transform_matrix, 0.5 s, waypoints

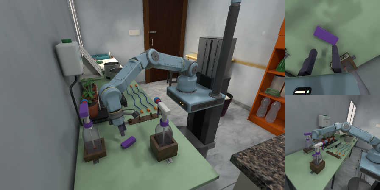R 660 346 80, -13 26 -96, 34 92 20, 41. Camera 715 845 523, -28 -85 -45, -94 33 -4
matrix: -0.931 0.342 -0.131 0.660 0.301 0.918 0.258 0.346 0.208 0.201 -0.957 0.080; gripper: 0.041

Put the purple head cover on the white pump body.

matrix: -0.928 -0.372 -0.008 0.630 -0.372 0.928 0.026 0.359 -0.003 0.027 -1.000 0.072
